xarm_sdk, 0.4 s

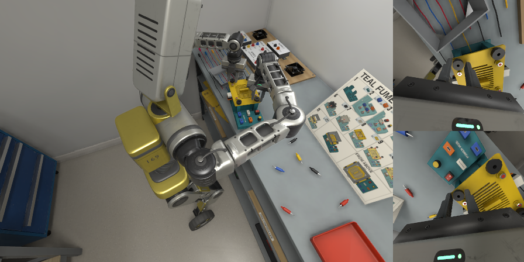R 486 17 954, 0 0 -100, -60 80 0, 30. L 469 194 955, 0 0 -100, 59 -81 0, 30. Base. Camera -21 -414 1640, 20 52 -83, 86 -49 -10
right.set_servo_cartesian([486.3, 17.5, 954.3, -179.8, 0.1, -143.5])
right.set_gripper_position(229)
left.set_servo_cartesian([468.8, 194.5, 955.1, -180.0, 0.1, 36.4])
left.set_gripper_position(234)
base.move(0.0, 0.0, 0.0)

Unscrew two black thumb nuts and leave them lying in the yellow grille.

right.set_servo_cartesian([486.5, 17.6, 954.9, -179.8, 0.2, -148.5])
right.set_gripper_position(0)
left.set_servo_cartesian([468.3, 194.4, 955.2, -180.0, 0.1, 31.3])
left.set_gripper_position(2)
base.move(-0.2, 0.0, 0.0)
